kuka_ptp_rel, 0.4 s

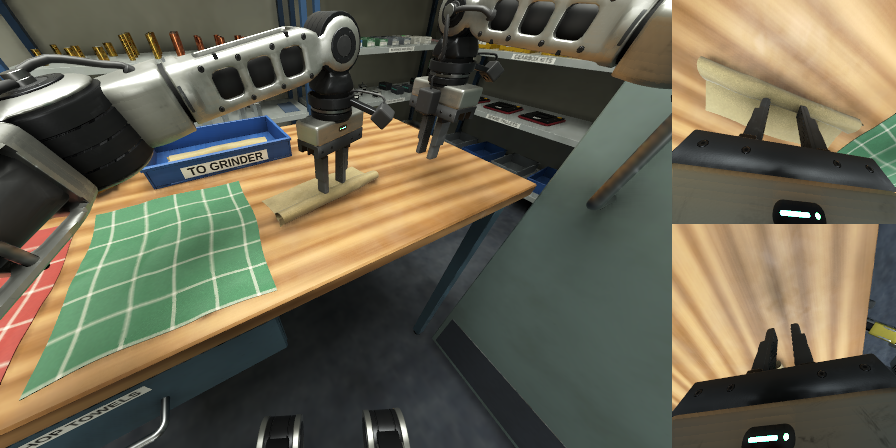R joints 114 28 -109 61 -69 94 -83, 558 -216 916, 0 0 -100, -91 -41 0, 21. L joints 98 4 -82 65 93 -101 -73, 497 -15 885, 0 0 -100, -71 70 0, 38. Torso joints 242. Base. Head -3 43. Camera 123 -4 1120, 73 -4 -68, -5 -100 0

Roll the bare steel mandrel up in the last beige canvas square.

R: PTP_REL {A1 -0.05, A2 0.02, A3 -0.02, A4 0.06, A5 -0.02, A6 -0.08, A7 0.02}
L: PTP_REL {A1 1.36, A2 -0.29, A3 -1.16, A4 -0.85, A5 1.56, A6 0.37, A7 -0.44}
